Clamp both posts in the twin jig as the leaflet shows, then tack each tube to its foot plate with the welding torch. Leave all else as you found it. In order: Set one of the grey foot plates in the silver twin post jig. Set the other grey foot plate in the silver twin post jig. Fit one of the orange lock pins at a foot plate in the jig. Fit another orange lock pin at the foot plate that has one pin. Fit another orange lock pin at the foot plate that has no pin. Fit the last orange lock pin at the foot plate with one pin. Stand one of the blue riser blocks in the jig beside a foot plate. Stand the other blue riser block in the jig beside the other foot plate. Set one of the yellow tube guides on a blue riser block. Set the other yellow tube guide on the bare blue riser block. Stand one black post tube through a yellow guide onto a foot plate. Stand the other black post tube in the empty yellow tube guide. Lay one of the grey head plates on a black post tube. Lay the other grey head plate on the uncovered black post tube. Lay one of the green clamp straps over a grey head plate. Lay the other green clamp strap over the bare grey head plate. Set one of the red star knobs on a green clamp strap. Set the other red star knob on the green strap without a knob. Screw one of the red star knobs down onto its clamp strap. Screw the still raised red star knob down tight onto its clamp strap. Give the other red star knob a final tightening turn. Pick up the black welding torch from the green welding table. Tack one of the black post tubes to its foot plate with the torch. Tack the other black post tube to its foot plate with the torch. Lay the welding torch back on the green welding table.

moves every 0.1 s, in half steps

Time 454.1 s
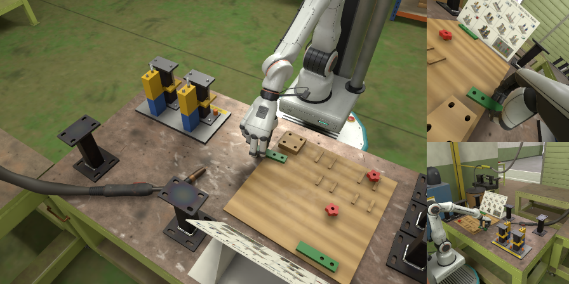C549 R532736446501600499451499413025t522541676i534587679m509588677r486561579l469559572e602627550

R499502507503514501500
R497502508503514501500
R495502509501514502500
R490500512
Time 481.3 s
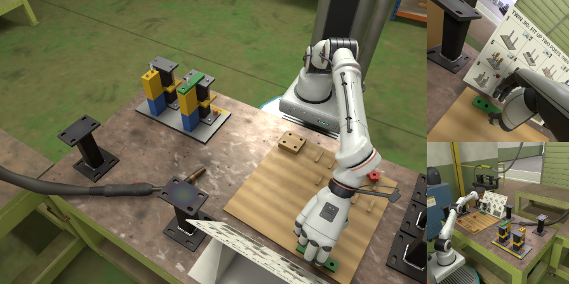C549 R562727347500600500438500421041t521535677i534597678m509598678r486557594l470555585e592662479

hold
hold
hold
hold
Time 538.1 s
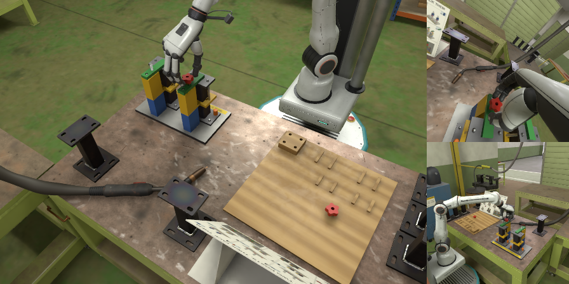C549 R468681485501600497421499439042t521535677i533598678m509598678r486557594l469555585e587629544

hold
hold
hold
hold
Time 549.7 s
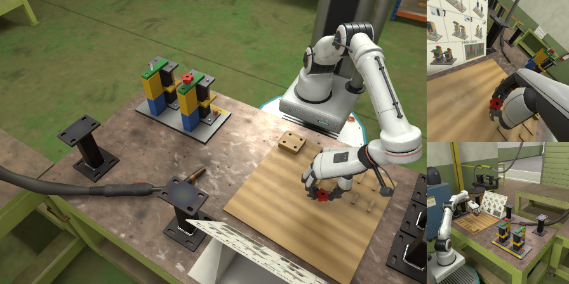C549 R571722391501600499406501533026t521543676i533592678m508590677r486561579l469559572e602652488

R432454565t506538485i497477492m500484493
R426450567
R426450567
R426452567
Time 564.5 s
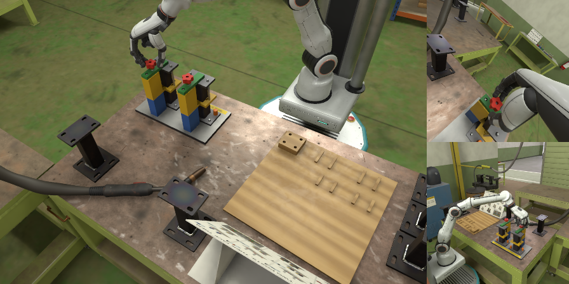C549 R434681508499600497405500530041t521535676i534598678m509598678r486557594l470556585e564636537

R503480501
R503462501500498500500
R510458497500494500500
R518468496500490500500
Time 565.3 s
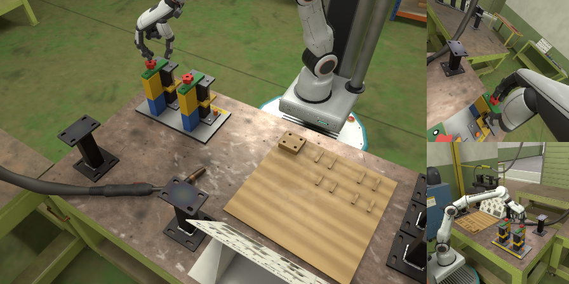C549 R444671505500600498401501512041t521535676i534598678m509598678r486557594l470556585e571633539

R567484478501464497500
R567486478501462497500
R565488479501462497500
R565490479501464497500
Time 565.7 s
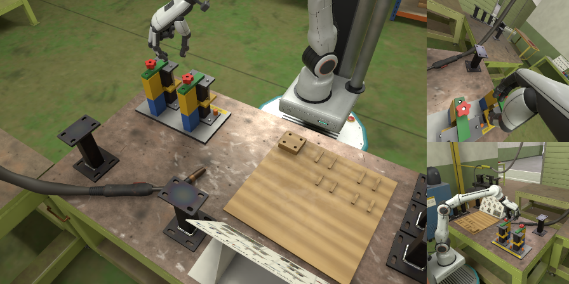C549 R458668500502600500401502484041t521535676i534598678m509598678r486557594l470556585e583629543

R564494480501464497500
R561498479503464496500
R557504481503464496500
R556510482503464496500
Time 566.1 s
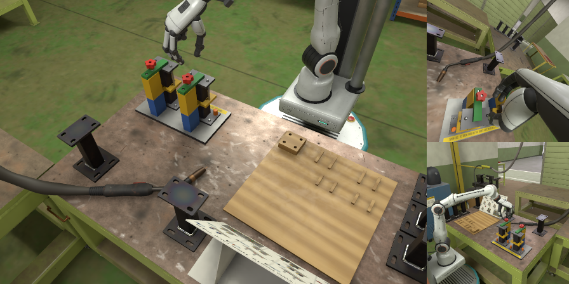C549 R471668496502600503410503458041t521535676i534598678m509598678r486557594l470556585e592628546

R553514485503464496500
R552518483501464497500
R550522484501464497500
R548524483500464496500
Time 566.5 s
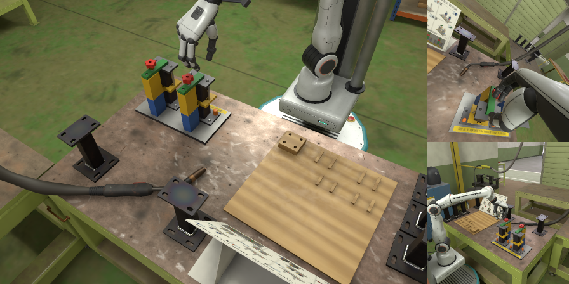C549 R483672493501600506425505434041t521535676i534598678m509598678r486557594l470556585e598627548

R546526484500464496500
R544530485500464496500
R541538484502464495500
R538542486503464496500
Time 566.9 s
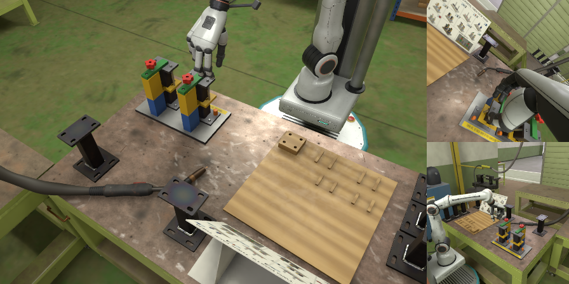C549 R492679490501600508445507416041t521535676i534598678m509598678r486557594l470556585e601627549

R534546488501464497500
R534550488501464497500
R530554489503464496500
R530556492505464496500
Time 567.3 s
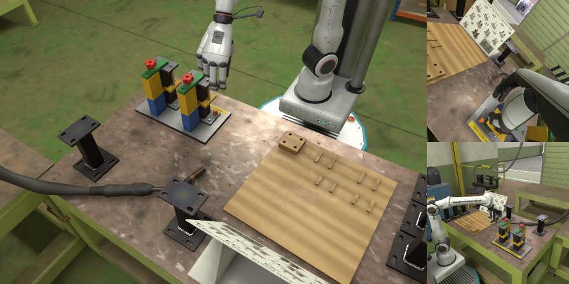C549 R500689487499599510471510405041t521535676i534598678m509598678r486557594l470556585e601627549

R528556493504464494500
R526558494502464495500
R524560495502464495500
R524558495503466496500
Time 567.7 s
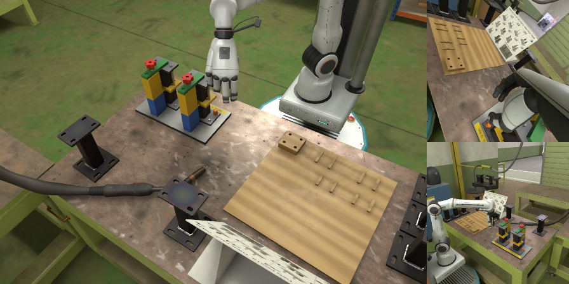C549 R505702486498599513498513401041t521535676i534598678m509598678r486557594l470556585e597627548

R522552496503470496500
R517540498500476496500
R513530498500482496500
R508520498501488497500
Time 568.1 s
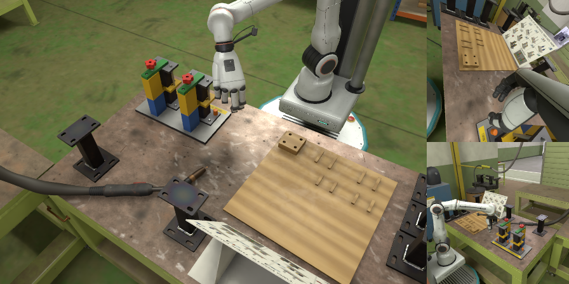C549 R509712485498599513518514403041t521535676i534598678m509598678r486557594l470556585e593628546

R504508500500494500500
hold
hold
R500500500
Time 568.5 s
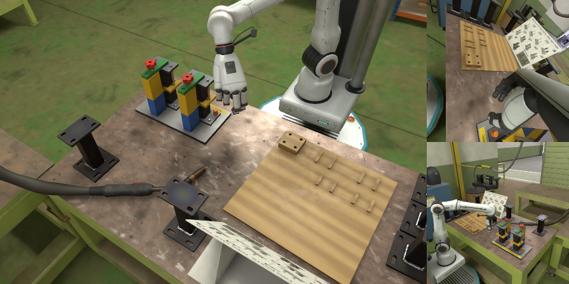C549 R510713485497599513521514403041t521535676i534598678m509598678r486557594l470556585e593628546

Ri500501500
Rt521507501i501515501m500507502r500500502
Rt556535489i503551496m500534506r499500524l500499508
Rt571563467i503578480m499581495r494538569l495510541
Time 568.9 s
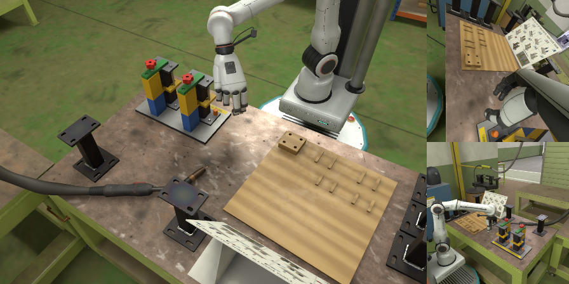C549 R509713485498599513520514403048t547545677i535618679m509610681r486556600l470555587e593628546

Rt549582445i503582461m497597474r487611565l483558562
Rt501581437i501550469m497576465r491638520l470607533
Rt481552460i500519485m498532479r495605475l479604493
Rt488521483i500508492m499512488r502532483l491551481
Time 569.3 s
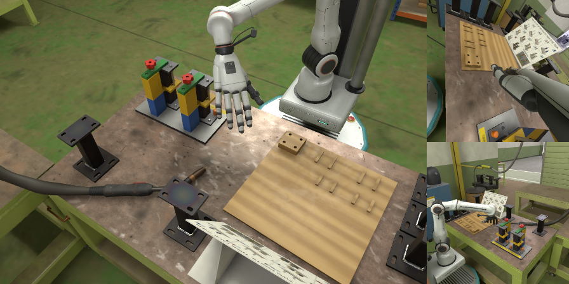C549 R509713485498599513520513403041t587642608i538698644m507711652r475691652l443655638e593628546

Rt496501502i501499501m500493505r501503497l498515488
Rt496488514i503489510m500427529r502459523l500492506
Rt485479522i503468525m501360500r506390510l511440520
Rt470473522i502463525m501365439r509364453l524391490
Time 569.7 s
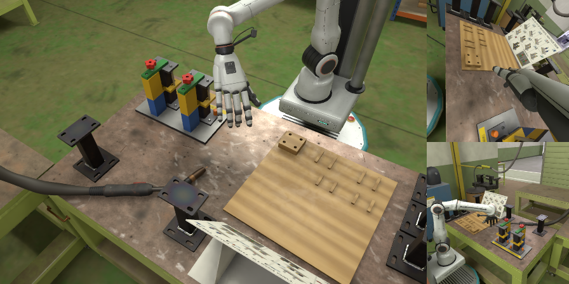C549 R509713485497599514520514403006t583631621i541686655m507631679r478645671l445649641e593628546

Rt463484513m500425418r508407416l524403446
Rt469493503r503471433l523454436
Rt479494499i500494503l507495462
Rt482495498i500497501m500501491l500500489
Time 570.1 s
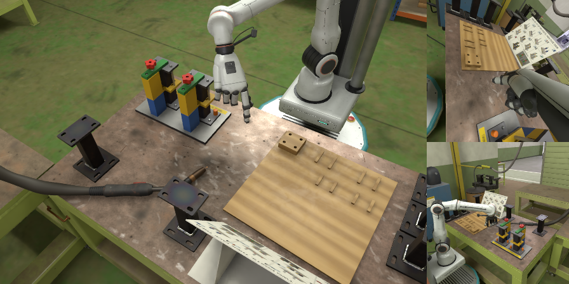C549 R509713485497599513520514403000t552623641i541659671m507556598r486552589l469553584e593628546

Rt495491493i500497501r500500497l500500496
R501492502i500499501l500500497e497494499
R500480500t499494500r500500497e497482499
R500468500r500501497l500501497e497470499
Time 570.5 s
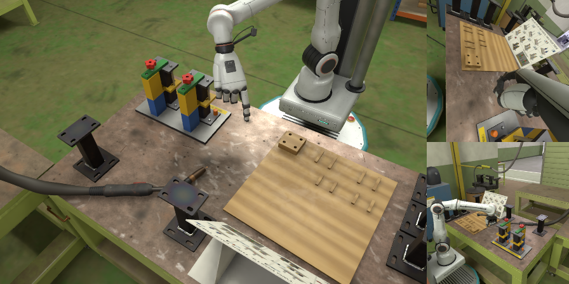C549 R509711485497599513520514403000t547613634i541656672m507557591r486552586l469553579e593626546

R500460500e497462499
R501450502t500499500e500458500
R501448502e500458500
R503452501e500458500
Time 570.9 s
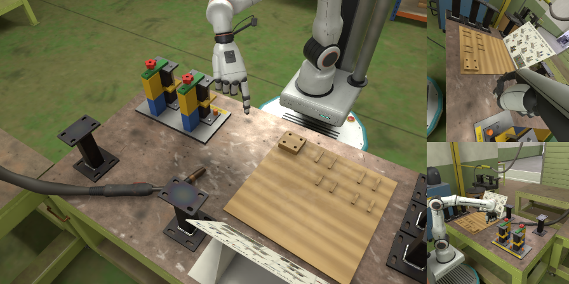C549 R509701485497599513520514403000t546611634i541656672m507557591r486553584l469554577e593617546

R502460499e497460499
R500460500e497460499
R500458500e497460499
R501460502e497460499
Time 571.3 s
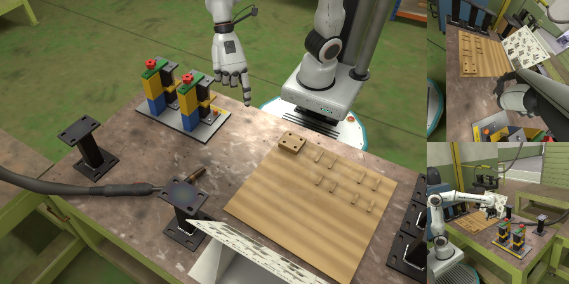C549 R509692485498599513520514403000t546611634i541656672m507557591r486553584l469554577e593608546

R501460502e497460499
R501458502e497458499
R500456500e497458499
R500460500e497460499
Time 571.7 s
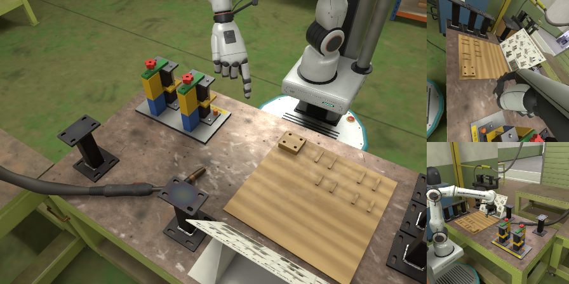C549 R509683485498599513520514403000t546611634i541656672m507557591r486553584l469554577e593599546

R501460502e499460498
R503460501e500460500
R503456501e500458500
R500462500e497458499
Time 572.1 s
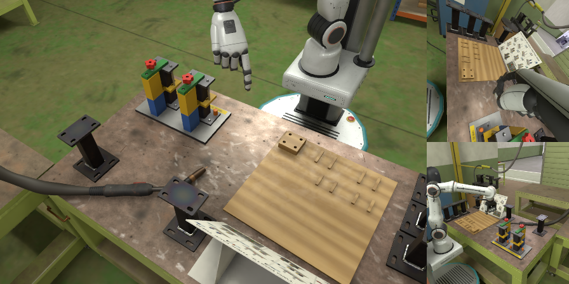C549 R510674485498599513520514403000t546611634i541656672m507557591r486553584l469554577e593591546

R500472500e495460498
R500486500e497476499
hold
R501498502
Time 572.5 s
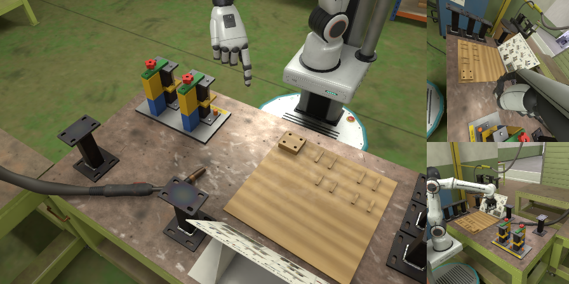C549 R509671485498599514520514403000t546611634i541656672m507557591r486553584l469554577e592585546

hold
hold
hold
B500498500
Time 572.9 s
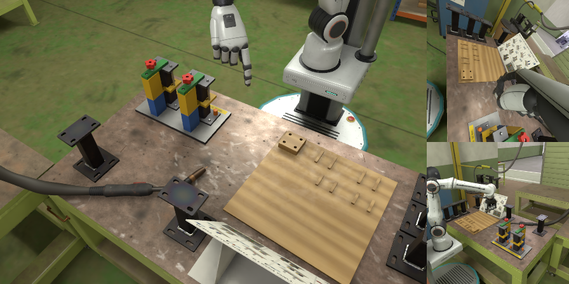C549 R509671485497599513520514403000t546611634i541656672m507557591r486553584l469554577e593585546

B500492500
B500482499
B500472499
B501462499
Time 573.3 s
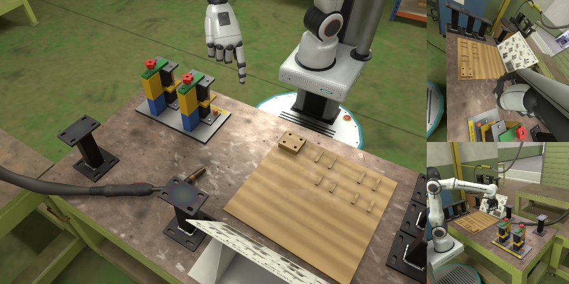C549 R505670488497599514520514403000t546611634i541656672m507557591r486553584l469554577e587585550

B501454499
B501447498
B501441498
B501437498
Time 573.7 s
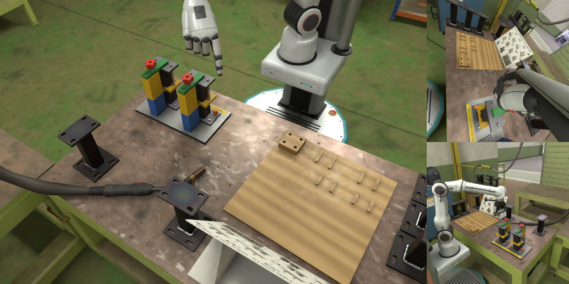C549 R487671500497599514520514403000t546611634i541656672m507557591r486553584l469554577e568585561

B501433497
B500432497
B501432498
B501433498
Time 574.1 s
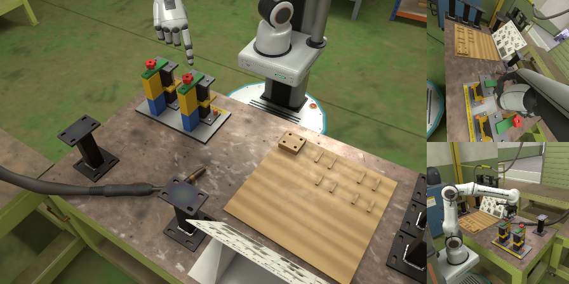C549 R459671518498599513519514403000t546611634i541656673m507557591r486553584l469554577e543585577

B501437498
B500441498
B501447498
B501454498
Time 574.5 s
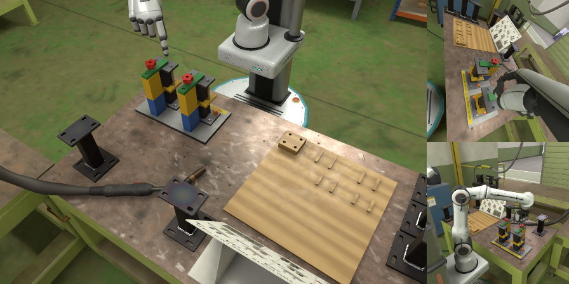C549 R437671533498599513518513403000t546611634i541656673m507557591r486553584l469554577e521585592

B501463499
B500472499
B500481499
hold
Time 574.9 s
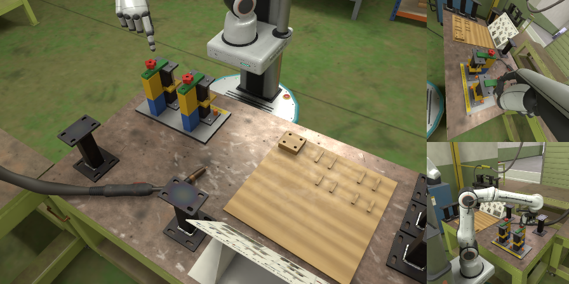C549 R426671540498599513518513403000t546611634i541656673m507557591r486553584l469554577e510585599

hold
hold
hold
hold
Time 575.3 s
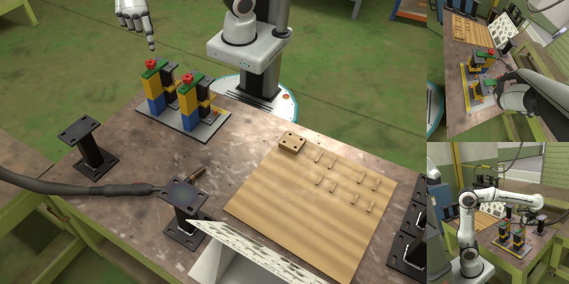C549 R425671540498599513518514403000t546611634i541656673m507557591r486553584l469554577e510585599

hold
hold
hold
hold
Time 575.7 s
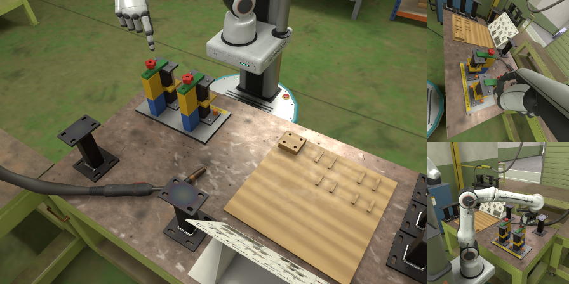C549 R425671541498599513518514403000t546611634i541656673m507557591r486553584l469554577e510585599

hold
hold
hold
R499498498
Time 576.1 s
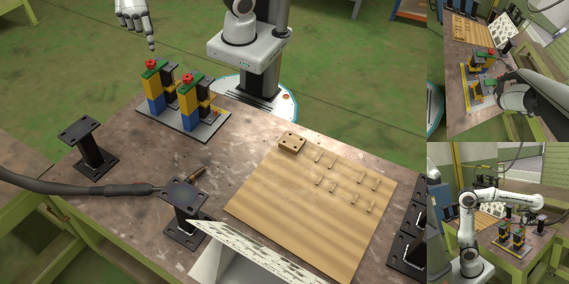C549 R425671541498599513518514403000t546611634i541656673m507557591r486553584l469554577e510585599

R494492487
R488484475
R478478460502500499500
R474480451
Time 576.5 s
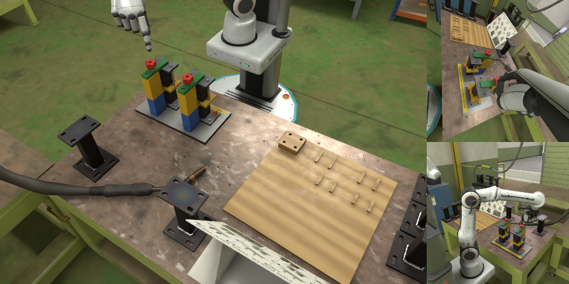C549 R423668535498599514518514403000t546611634i541656673m507557591r486553584l469554577e506586597

R473494453
R478508464498498501500
R489520481
R497522495497500504500
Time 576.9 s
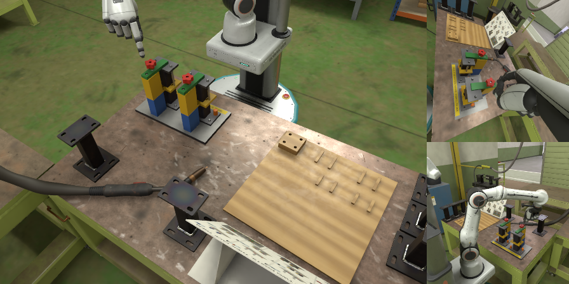C549 R418669527499599515519515403000t546611634i541656673m507557591r486553584l469554577e499587593

R503512501
hold
R501498502
hold
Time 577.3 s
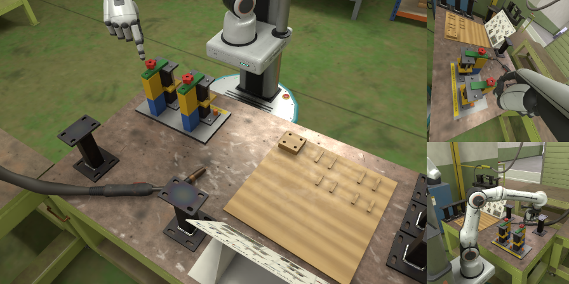C549 R418670527497599514519514403000t546611634i541656673m507557591r486553584l469554577e500587593

hold
hold
hold
R501500502
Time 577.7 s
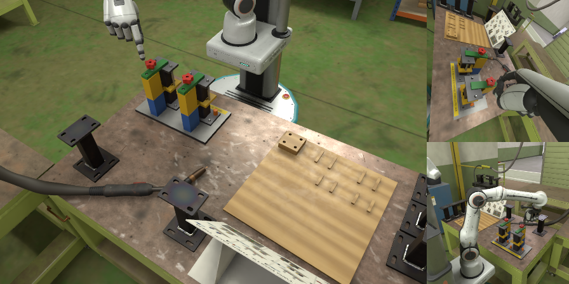C549 R418671527497599514518514403000t546611634i541656673m507557591r486553584l469554577e500587593

hold
hold
hold
R521502498
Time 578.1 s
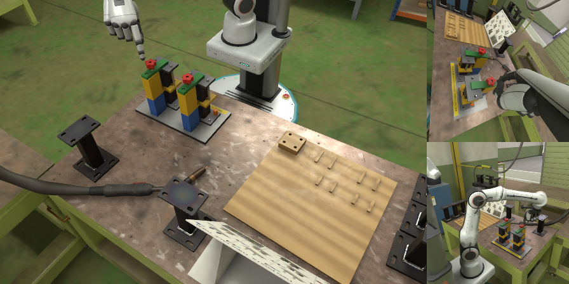C549 R418671527497599514518514403000t546611634i541656673m507557591r486553584l469554577e500587593

R539508490499500498500
R533512473
R512516461
R502526472
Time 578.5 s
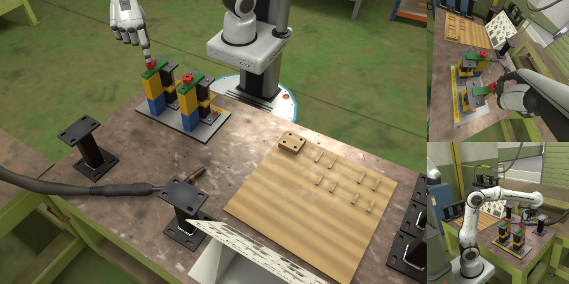C549 R424673522498599514519514403000t546611634i541656673m507557591r486553584l469554577e502587593

R500534491
R500526509
R497514517
R487504520
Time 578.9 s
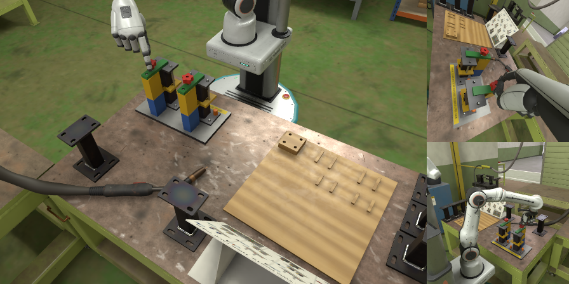C549 R423679522498599514518514403000t546611634i541658672m507557591r486553584l469554577e501587592

R478500524
R478500528
R484498535
R499498538i501491503
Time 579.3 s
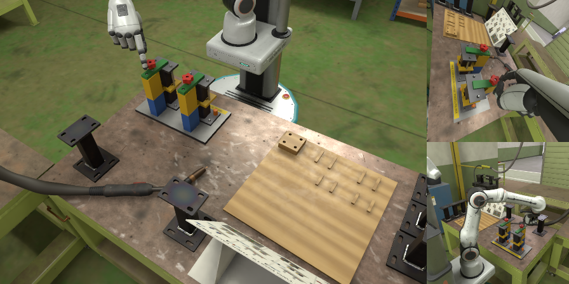C549 R419679527498599513518513402000t546611634i538665669m507557591r486553584l469554577e499587593

R512498539i503490504
R525500528i503488504
R535502516i507491503
R542502504i510495502
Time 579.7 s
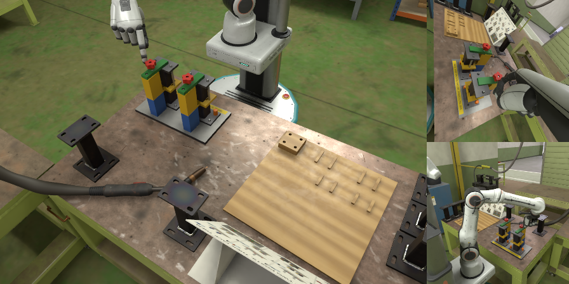C549 R421679533498599512516512402000t546611634i535648675m507557591r486553584l469554577e504586596

R541502489i507502500
R529500477i505501499
R518500469i503505498
R505500464i502507498
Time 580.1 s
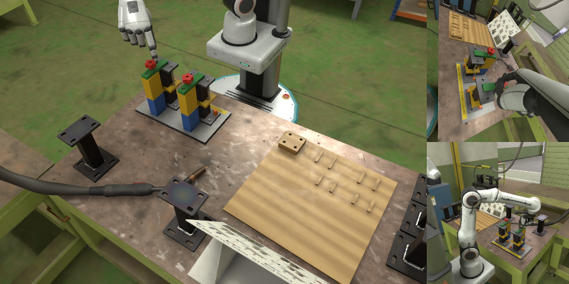C549 R428679530498599513519513403000t546611634i544640677m507557591r486553584l469554577e507586596

R492500466i502511497
R478498473i498513497
R466498481i493513496
R460498495i491512496
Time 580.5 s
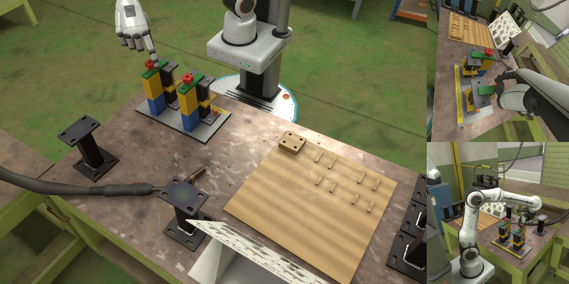C549 R426680524499599514521514403000t546611634i550657671m507557591r486553584l469554577e502587593

R461498510i490505498
R472498525i494502499
R483498533i495499500
R497498535i498496502
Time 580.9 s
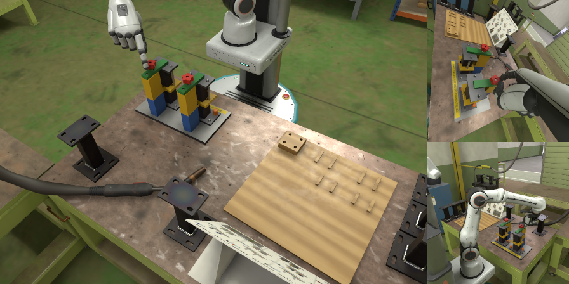C549 R419680527498599513519513403000t546611634i539669666m507557591r486553584l469554577e499587593

R510498535i500492504
R525498528i501490505
R535498521i505489506
R541500507i510490505
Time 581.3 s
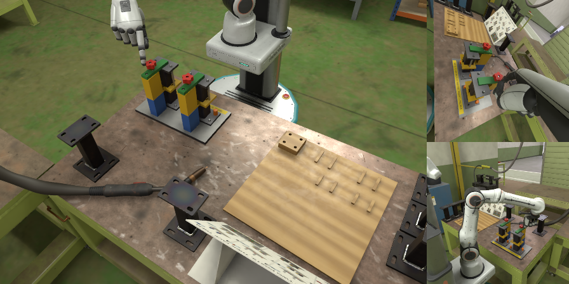C549 R421679533498599513515513402000t546611634i527661670m507557591r486553584l469554577e504586596

R543502492i513491504
R542504477i516494503
R532504464i514501500
R509500460i510510497
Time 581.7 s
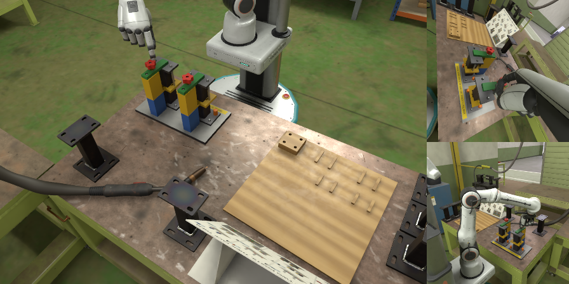C549 R428679530498599513517513402000t546611634i541637678m507557591r486553584l469554577e507586597

R491500464i506516495
R477500471i505516495
R468498480i500513496
R462498494i497509497
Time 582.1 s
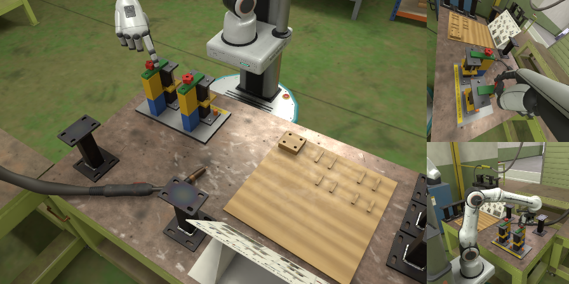C549 R425680524498599514520514403000t546611634i554656671m507557591r486553584l469554577e502587593

R462498510i493504499
R469498524i492500501
R481498534i492497502
R496498538i492490506
